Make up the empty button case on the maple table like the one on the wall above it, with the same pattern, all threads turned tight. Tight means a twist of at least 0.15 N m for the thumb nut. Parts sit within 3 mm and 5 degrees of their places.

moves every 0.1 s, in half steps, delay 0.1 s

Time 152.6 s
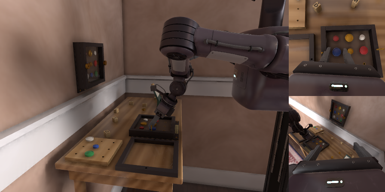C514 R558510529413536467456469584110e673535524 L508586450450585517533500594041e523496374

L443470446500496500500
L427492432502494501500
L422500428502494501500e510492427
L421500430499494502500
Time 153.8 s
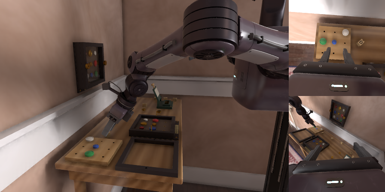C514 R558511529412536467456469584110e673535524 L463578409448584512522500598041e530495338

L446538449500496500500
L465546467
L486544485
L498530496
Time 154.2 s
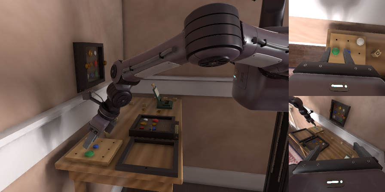C514 R558510529413536467456469584110e673535524 L450584398447584510519500598041e530499337

L501512498
hold
hold
hold
L501512498
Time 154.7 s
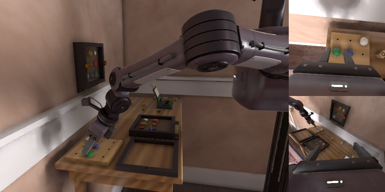C514 R558510529413536467456469584110e673535524 L450588398447584510519500598041e530501337

L503522497
L503522497
L500514500
hold
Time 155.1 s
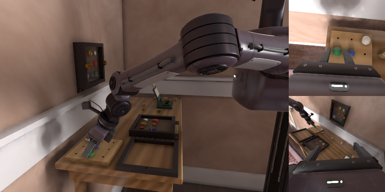C514 R558510529413536467456469584110e673535524 L450591398447584510519500598041e529502337

L503504500
hold
hold
L500502497502500501460
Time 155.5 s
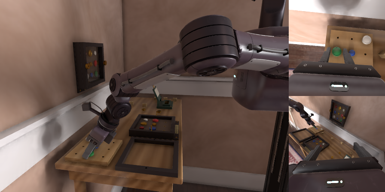C514 R558510529413536467456469584110e673535524 L450592398447584510519500598041e529503337

hold
hold
L501500498
hold
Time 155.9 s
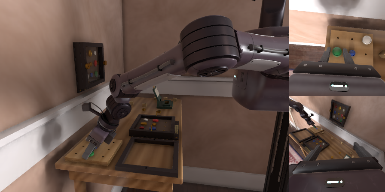C514 R558510529413536467456469584110e673535524 L450592398447584511519500598036e529503337

hold
L501498498
L501482498
L503462500
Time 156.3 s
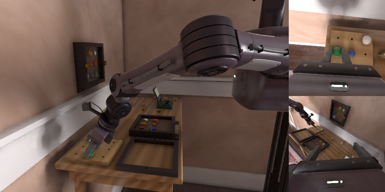C514 R558510529413536467456469584110e673535524 L450591398447584511519500598030e529503337

L507438504
L515426513
L538442535498504499500e506460505
L561470555498508499500e500466516
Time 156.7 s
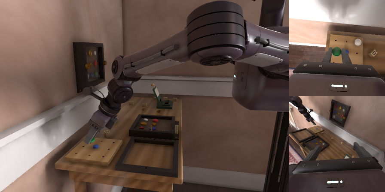C514 R558510529413536467456469584110e673535524 L452577400446584511520499598030e531497335

L572490567499510502500
L575500572500512500500
L575502572500510500500
L575502572500510500500
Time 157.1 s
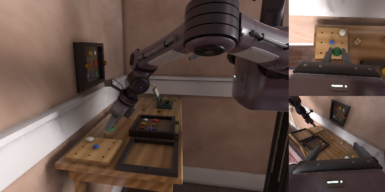C514 R558510529413536467456469584110e673535524 L468575416448584515528500596030e530493339

L576502571500510500500
L576502571500510500500
L576502571501512498500e490484552
L576502571501512498500
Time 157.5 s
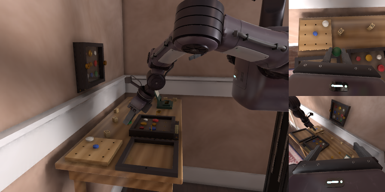C514 R558511529413536467456469584110e673535524 L484575432449584519535500594030e527493348

L576502571500510500500
L576502571500510500500
L576502571500510500500
L576502571500510500500
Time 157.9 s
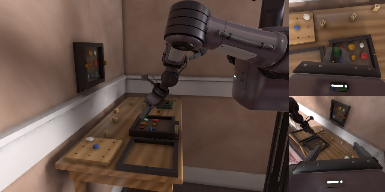C514 R558511529413536467456469584110e673535525 L501575448451584523542500591030e525491362

L575502569500510500500e506488579
L575502569500510500500e512488581
L575506569502510501500e515496581
L570518565502510501500e516506577
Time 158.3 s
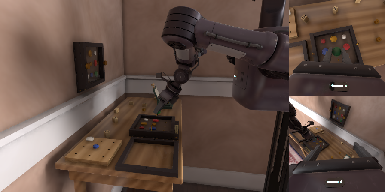C514 R558511529413536467456469584110e673535525 L517575464452584526549501587030e525490380

L552540547501508498500e513516561
L532560527501504498500
L514558512
L504542501
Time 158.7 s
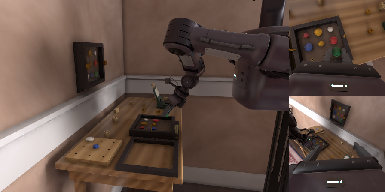C514 R558511529413536467456469584110e673535524 L527585474454584529553500585030e528495394

L500522497
hold
hold
hold
L500504497
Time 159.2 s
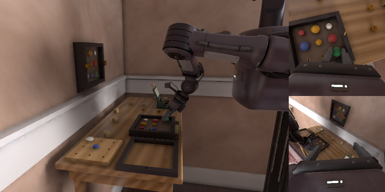C514 R558510529413536467456469584110e673535524 L527589474454584529553500585030e528498395

L501506498
L501510498
L501512498
L501512498
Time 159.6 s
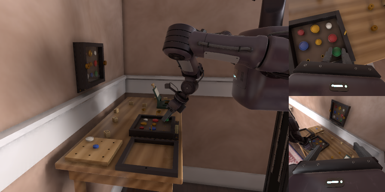C514 R558510529413536467456469584110e673535524 L527590474454584529553500585030e528499396

L501512498
hold
L501504498
hold
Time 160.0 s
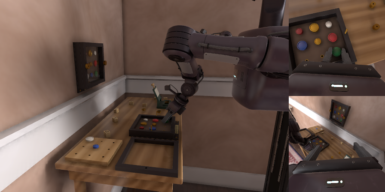C514 R558510529413536467456469584110e673535524 L527592474454584529553500585030e528500396

hold
L501502498500500500510
L501502498500500500509
hold
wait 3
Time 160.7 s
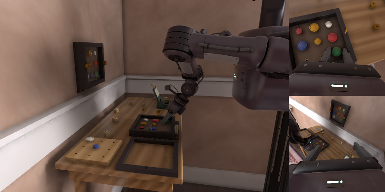C514 R558511529413536467456469584110e673535524 L527592474454584529553500585039e528500396

L501490498
L501470498
L494450492
L480434480500498500500
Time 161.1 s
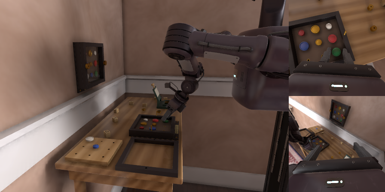C514 R558511529413536467456469584110e673535524 L527587474454584529553500585039e528498396

L459442462500496500500
L434470441500494500500
L420492431500492500500
L415500427500490500500
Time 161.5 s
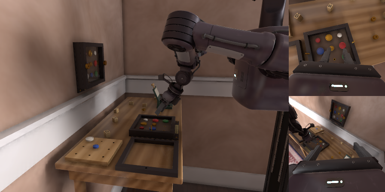C514 R558510529412536467456469584110e673535524 L516577464453584527550500587039e525492384

L416502428500490500500e497490424
L416502428500490500500e502490428
L419500428500490500500e504494427
L418500427500490500500e507496430
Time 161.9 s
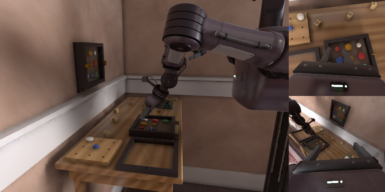C514 R558510529412536467456469584110e673535524 L497577449451584523543500590039e524492366

L415502427502492501500e509498437
L415502427500492503500
L416500428499490502500
L419500428500490500500
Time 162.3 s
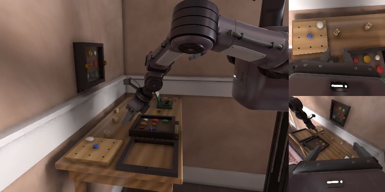C514 R558510529413536467456469584110e673535524 L478577433449584520537500593039e526492352

L418502427500490500500
L418504427500490500500
L425514433500492500500
L438534447502494501500
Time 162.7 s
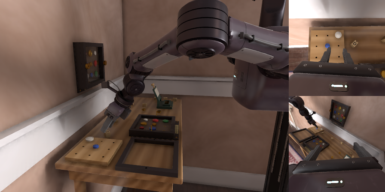C514 R558510529413536467456469584110e673535524 L460578417448584516530500595039e528495344

L460548463502496501500
L482546482e495514506
L495530493499498502500e497502510
L501514498
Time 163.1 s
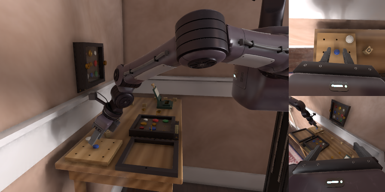C514 R558510529413536467456469584110e673535524 L452587411448584515528500596039e527499343

hold
hold
hold
L501510498
L503520500
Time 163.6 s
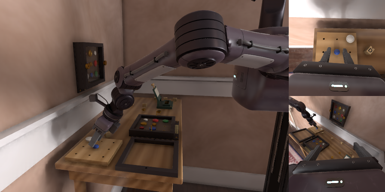C514 R558510529413536467456469584110e673535525 L453588411447584514527501596039e527500344

L503522500
L501516498
hold
hold
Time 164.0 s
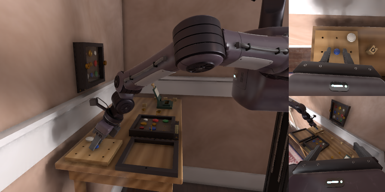C514 R558510529413536467456469584110e673535525 L453591411447584514527501596039e527502344

L501502498
hold
L501502498500500500461
hold
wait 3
